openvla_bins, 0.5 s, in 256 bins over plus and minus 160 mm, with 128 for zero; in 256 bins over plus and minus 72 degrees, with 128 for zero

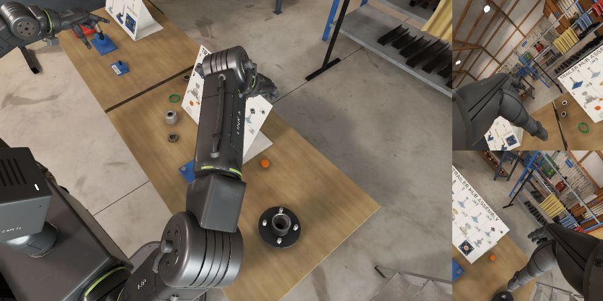R 64 -113 648, 3 54 84, 67 -63 38, 81, tips 13 -10 103, 18 89 104, 3 90 105, -11 90 102, -24 88 86. L -405 -370 838, 33 20 92, -61 79 5, 61, tips 13 11 103, 13 -89 104, 5 -37 63, -9 -34 56, -18 -33 50. Base. Camera 936, -3 -54 -84

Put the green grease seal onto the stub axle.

128 128 128 128 128 128 255 128 128 128 128 128 128 128 128 128 128 128 128 128 128 128 96 127 253 88 152 89 192 128 128 128 128 128 128 128 128 128 128 128 128 128 128 128 128 128 128
